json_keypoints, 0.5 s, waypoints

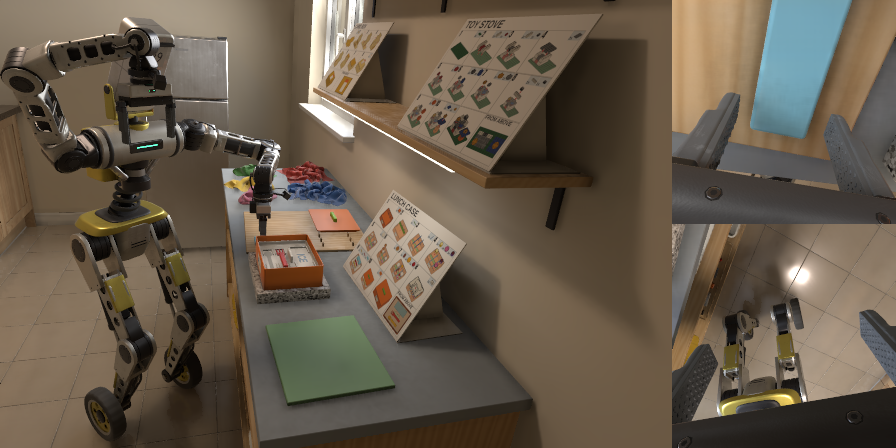R 422 -198 452, 0 0 -100, 0 -100 0, 110. L 378 247 50, 0 0 -100, 72 -69 0, 66. Base. Camera 1403 -863 697, -51 78 -37, 82 57 7
{"right": {"points": [421.5, -198.1, 572.4, 421.6, -132.9, 452.5, 421.5, -262.9, 452.3]}, "left": {"points": [378.3, 247.1, 170.2, 409.1, 217.3, 50.2, 346.9, 276.6, 50.3]}, "base": [0.0, 0.0, 0.000]}

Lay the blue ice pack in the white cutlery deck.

{"right": {"points": [421.6, -198.0, 572.4, 421.6, -132.9, 452.5, 421.6, -262.9, 452.3]}, "left": {"points": [377.4, 247.2, 151.3, 406.6, 219.8, 31.5, 349.5, 274.3, 31.2]}, "base": [-0.3, 0.0, 0.000]}
